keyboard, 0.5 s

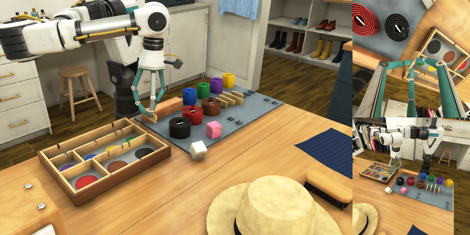R -89 449 829, -10 99 -9, -74 -13 -66, 9, tips 0 -3 198, 12 9 200, -12 9 200. Base. Camera 543, 0 49 87, 100 1 0

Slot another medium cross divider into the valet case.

> a90 f3 s71 k1 j2 z5
